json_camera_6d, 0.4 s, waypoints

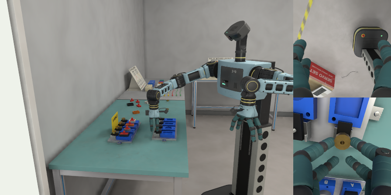R 49 199 1460, 3 97 25, 4 25 -97, 21, tips 19 -18 131, 19 19 131, -19 14 130, -19 -13 130. L 446 158 1027, 3 97 25, -37 -22 90, 112, tips 19 66 131, 19 -66 131, -19 -66 131, -19 66 131. Base. Camera 621, -3 -97 -25
{"right": {"position": [0.049, 0.199, 1.460], "rotation": [0.999, -0.038, 0.029, 0.038, 0.249, -0.968], "gripper": 0.021, "thumb": [0.019, -0.018, 0.131], "index": [0.019, 0.019, 0.131], "middle": [-0.019, 0.014, 0.130], "ring": [-0.019, -0.013, 0.130]}, "left": {"position": [0.446, 0.158, 1.027], "rotation": [-0.928, 0.119, -0.353, -0.371, -0.224, 0.901], "gripper": 0.112, "thumb": [0.019, 0.066, 0.131], "index": [0.019, -0.066, 0.131], "middle": [-0.019, -0.066, 0.131], "ring": [-0.019, 0.066, 0.131]}, "base": [0.000, 0.000, 0.000]}

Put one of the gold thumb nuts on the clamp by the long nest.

{"right": {"position": [0.059, 0.194, 1.478], "rotation": [0.468, 0.208, -0.859, -0.883, 0.142, -0.447], "gripper": 0.006, "thumb": [0.019, -0.011, 0.129], "index": [0.019, 0.008, 0.127], "middle": [-0.019, 0.009, 0.128], "ring": [-0.019, -0.009, 0.128]}, "left": {"position": [0.445, 0.158, 1.027], "rotation": [-0.928, 0.118, -0.354, -0.372, -0.222, 0.901], "gripper": 0.112, "thumb": [0.019, 0.066, 0.131], "index": [0.019, -0.066, 0.131], "middle": [-0.019, -0.066, 0.131], "ring": [-0.019, 0.066, 0.131]}, "base": [0.000, 0.000, 0.000]}
